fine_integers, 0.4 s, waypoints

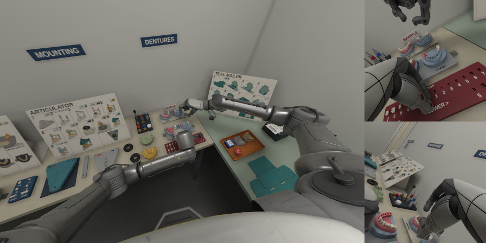R 669 -142 982, 25 50 -83, 38 74 56, 6, tips 17 35 123, 19 66 124, 7 47 80, -10 44 71. L 551 -116 856, 5 -13 -99, -97 -22 -2, 0, tips 18 -42 122, 19 -60 124, 7 -47 76, -11 -44 67. Base. Head -12 48. Camera 133 -19 1526, 65 -14 -75, -21 -98 0
66895,-14194,98188,6849,28008,8541,554,1705,3498,12283,1869,6630,12402,661,4715,8020,-1038,4376,7147,55071,-11577,85645,23949,-19155,1882,0,1830,-4240,12236,1907,-5975,12389,712,-4697,7599,-1082,-4352,6730,0,0,0,-2161,8426

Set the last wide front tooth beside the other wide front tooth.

66896,-14188,98190,6848,28007,8543,493,1652,3439,12286,1867,6628,12386,656,4738,8039,-1037,4377,7156,55092,-11553,85945,23944,-19155,1886,0,1824,-4422,12170,1903,-5785,12308,702,-4692,7583,-1085,-4353,6720,-4,-3,2,-2164,8425
